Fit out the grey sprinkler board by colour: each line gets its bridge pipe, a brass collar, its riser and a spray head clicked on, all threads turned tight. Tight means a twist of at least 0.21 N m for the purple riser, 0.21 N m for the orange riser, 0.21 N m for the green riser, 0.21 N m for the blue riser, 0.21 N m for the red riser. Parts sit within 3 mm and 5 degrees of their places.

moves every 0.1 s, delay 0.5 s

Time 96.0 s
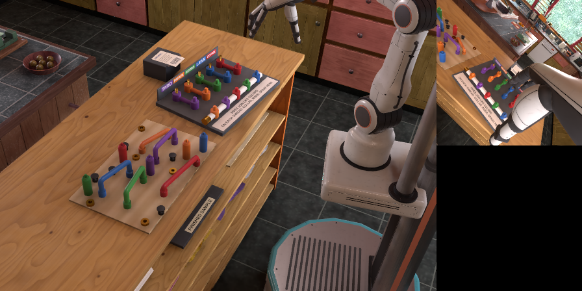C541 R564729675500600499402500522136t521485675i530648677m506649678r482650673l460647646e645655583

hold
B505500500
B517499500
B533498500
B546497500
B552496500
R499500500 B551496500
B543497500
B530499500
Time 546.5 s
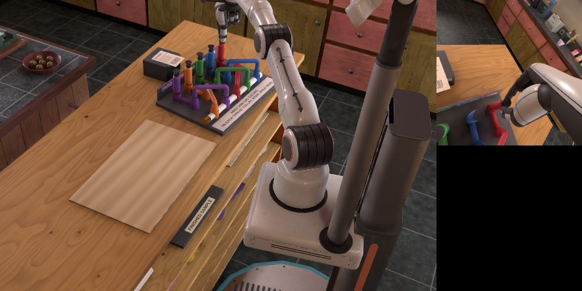C541 R517764731502600491486509599010t522545676i523587678m510564589r486561579l469559572e555695605

R501497498m499499508r500500504l500501505
R501491499503500501500t500499501r500500503
R501485499506500501500m500500503r500500503l500500504
R500482498507500502500m500501502r500500503
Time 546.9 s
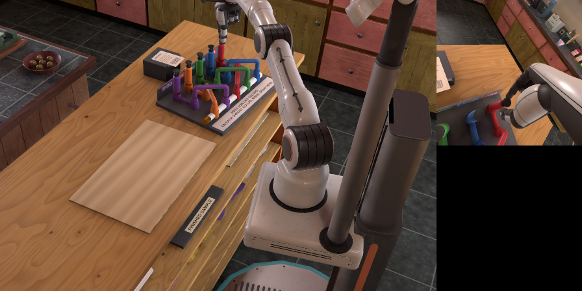C541 R517764731502600491486509599017t522540676i522593678m510563595r486557583l469557575e555695605

R499486498506499502500r500500503
R500492498504499501500r500500503l501499501
Rm500500501l501499501
Rl501499501
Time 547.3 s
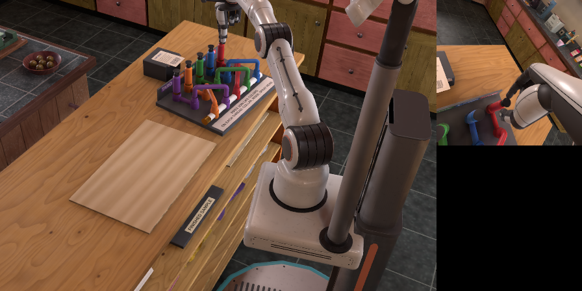C541 R517762731501600494486506599017t522539677i522594678m509561603r486557589l469557581e555690603

Rl501499501
Rt500505500i500495500
Rt500506500i500494500
Rt500506500i500494500
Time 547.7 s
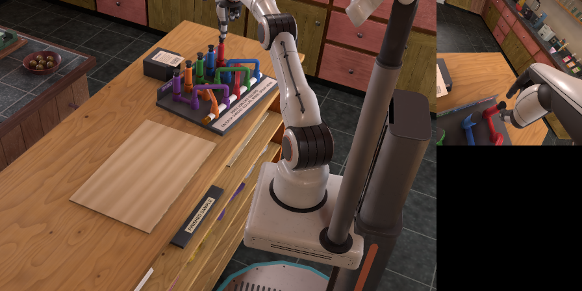C541 R517758731500600501485499599018t522539677i522594678m509562605r486557592l469557583e556683599

Rt499506500i500494500
Rt499505500i500494500
Rt500506500i501494500
Rt500506500i501494500
Rt500506500i501494500
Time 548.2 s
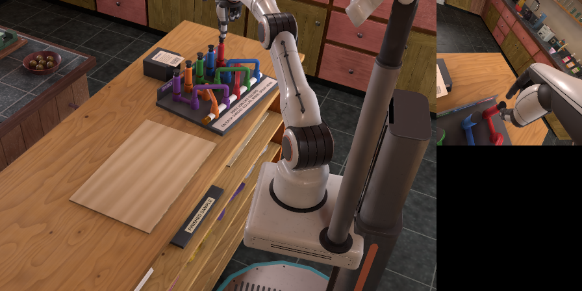C541 R517758731500600501485499599011t522544677i522590678m509562605r486557593l470555584e556683599

Rt500506500i500494500
Rt500506500i500494500
Rt500503499i500496499
Rt500507497i501492497m500500497r500500498l500501498
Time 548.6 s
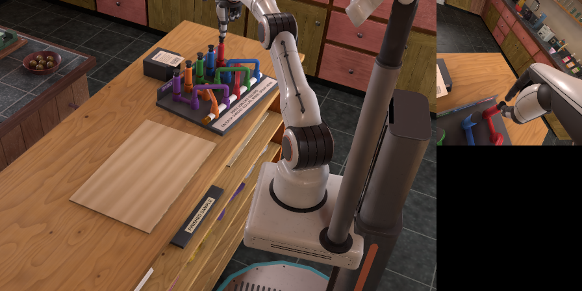C541 R517758731500600501485499599001t521550677i523582679m509562605r486557593l470555584e556683599

Rt501509497i502490497m500499495r500500496l500500496
Rt500505499i501495499r500500496l501500496
Ri501495499m500500495r500500496l501501496
R500500499r499501497
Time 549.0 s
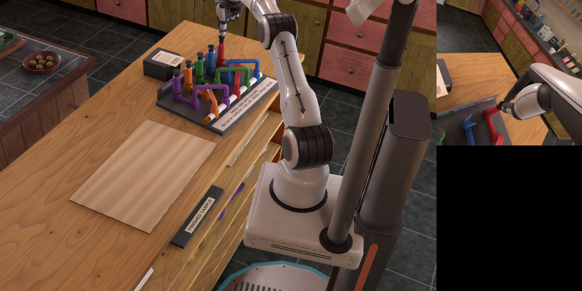C541 R517758731500600501485499599000t521557677i523576679m509562605r486557593l470555584e556683599

R500503500t500504499i500496499m500501497l500501498
R500507500i500497499m500501500l500500501
R500507500t500503499m500500502r500500501
R501506499t501507498i501495498
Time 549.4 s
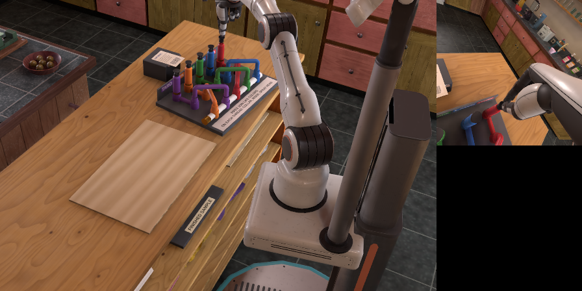C541 R517758731500600501485499599000t521557677i524575679m509561601r486557590l470556581e556683599

R501509499t501510497i501494498m500499500r500501500
R501512499m500500498r500501498l500500499
R501515499t501512497m500500497l500500498
R501517499i501496499r500501498
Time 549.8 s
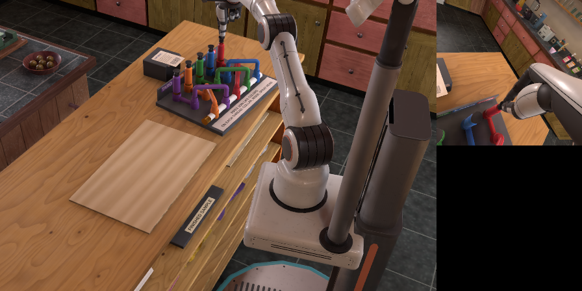C541 R517760731500600501485499599000t521556677i524573678m509562598r486558587l470557579e556684600

R501516499r500501498
R501516498t500507498i499504501m500500502r500500501l501500501
Rm500500505r500499504l501499503
Rt501516496i501492498m500500505r500499505l501499504
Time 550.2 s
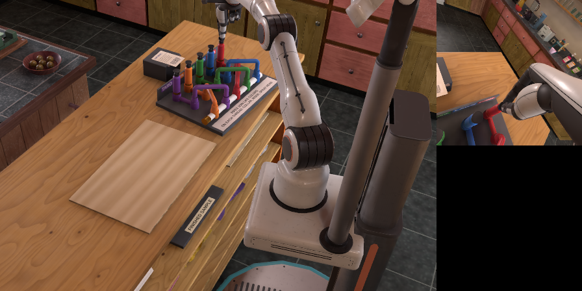C541 R517760731499600501485498599000t521554678i524570677m509562598r486558587l469557579e556685600

Rt501504499i500501500
Rt501507498i500498499m500500502r500500502l500500502
R501510499t502515496i502487496m500500496r500501496l500501497
R501505499t502515496r500500496l501501496
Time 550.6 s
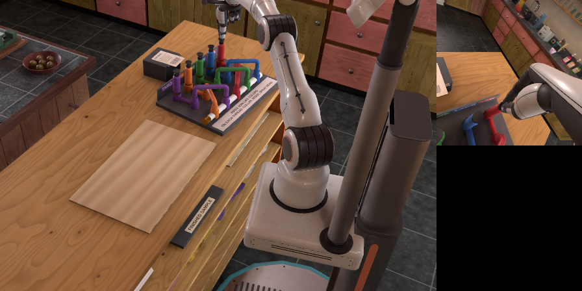C541 R517762731499600501485498599000t521555678i524572678m509562598r486558586l469557578e556685600

R501500499m500500495r500500496
R501496499m500500496r500501496l501501497
R501493499m500500496l500501497
R500493499t501503499i500501500m500501497l500501498
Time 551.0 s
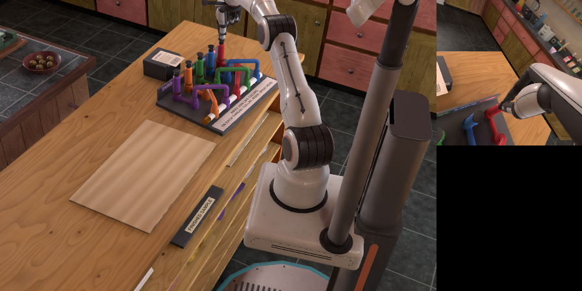C541 R517762731499600501485498599000t521557677i523574678m509562602r486558591l470556582e556685600

Rm500500503r499499503l500499503
Rm500500507r500499506l501498505
Rm500499509r500499507l501498506
Rm500500506r500499505l501499504
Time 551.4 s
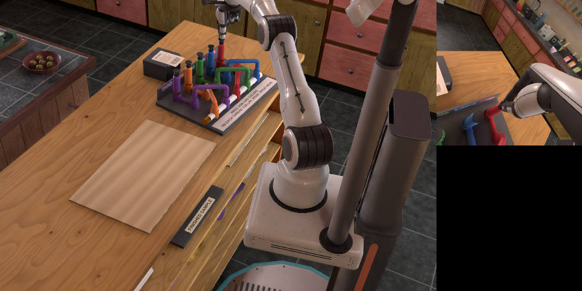C541 R517761731500600501486499599000t521557678i524572678m509562595r486559585l470557577e556685600

Rm500500504r500499504l500500503
hold
Rm500500502
R501493498t500501499i499505501
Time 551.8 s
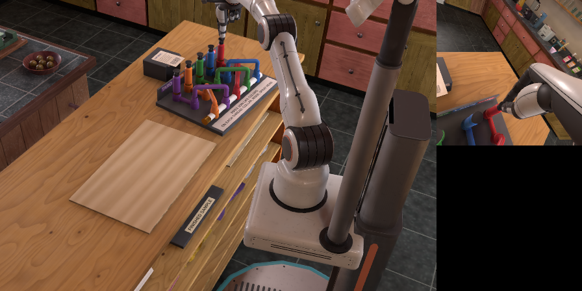C541 R517760731500600501486499599000t521555678i524572678m509562598r486558587l470556579e556684600

R501484497t500489499i498517502l500500501
R503473493t500477499i498521500
R505465487t501476499i499525499
R508460480i499518498
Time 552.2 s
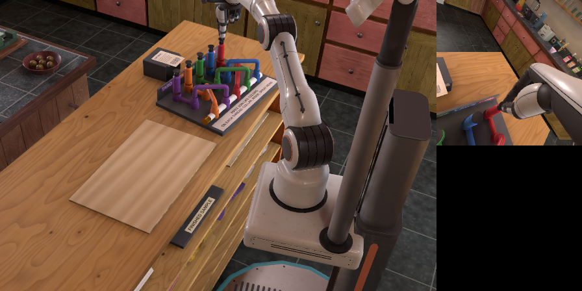C541 R517760731500600501485499599000t521555678i524572678m509562604r486557593l470555584e556684600

R510460473t500494500i499511500
R510464471t500499500
R510467471
R509475476
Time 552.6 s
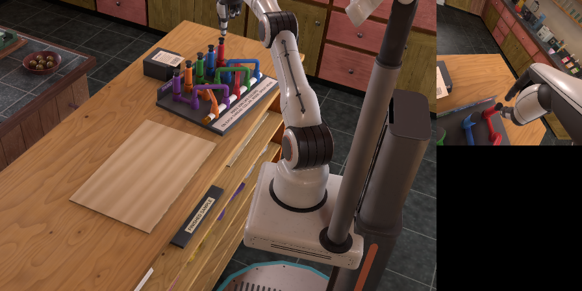C541 R517750729499600501485499599020t521535677i522592678m509562606r486557593l469555585e557679597

R507484482
R504493489
hold
R500499498
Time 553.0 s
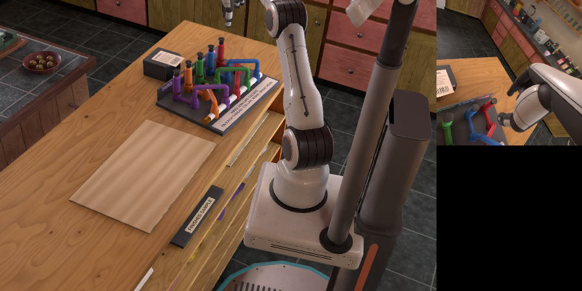C541 R521734717499600502486498599032t521530677i521603678m509562606r486557593l469555585e560664585

hold
hold
hold
hold
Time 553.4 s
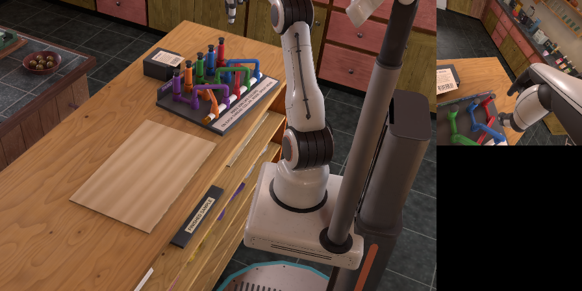C541 R523730712499600502486498599031t521530677i521603678m509562605r486557593l469555585e562660580

hold
hold
hold
hold
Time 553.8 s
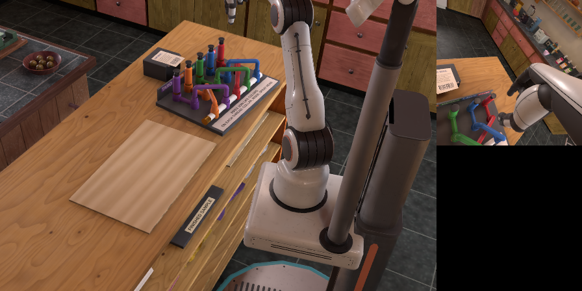C541 R523730712499600501485499599031t521530677i521603678m509562606r486557593l469555585e562660580

hold
hold
hold
hold
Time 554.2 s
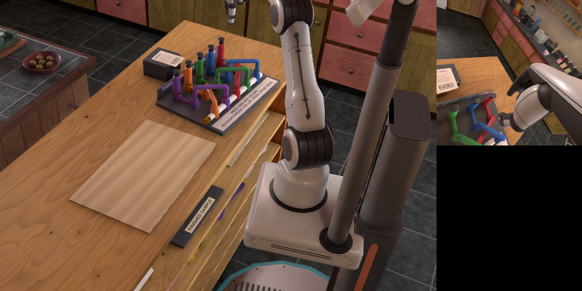C541 R523730712500600501485499599031t521530677i521603678m509562606r486557593l469555585e562660580

hold
hold
hold
hold
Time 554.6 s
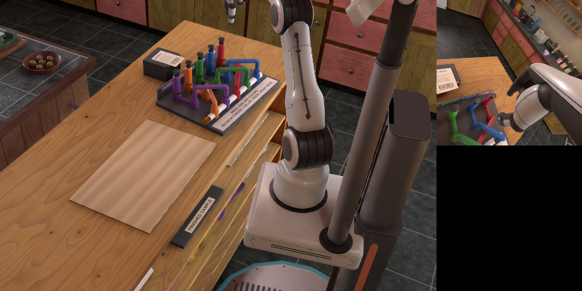C541 R523730712500600501485499599031t521530677i521603678m509562606r486557593l469555585e562660580

done
